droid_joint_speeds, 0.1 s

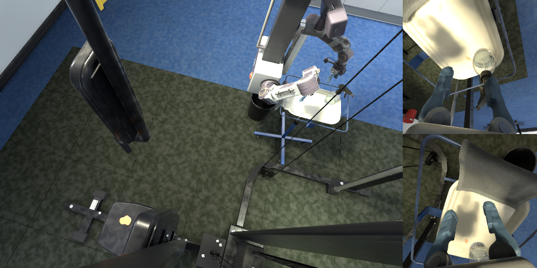R joints 151 16 59 130 44 -40 -12, 258 -87 276, -3 -2 -100, -58 82 0, 40. L joints 158 -15 9 90 -26 -55 -7, 424 53 352, 12 -11 -99, 70 71 1, 49. Torso joints 245. Base. Camera -171 -1065 1526, -8 39 -92, 96 27 3

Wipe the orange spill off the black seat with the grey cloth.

[-0.16, -0.06, -0.13, 0.11, -0.05, 0.25, -0.20, 0.44, 0.35, 0.13, 0.59, 0.95, 0.69, 0.36, -0.22, 0.44, 0.003, 0.000, 0.000, 0.00]
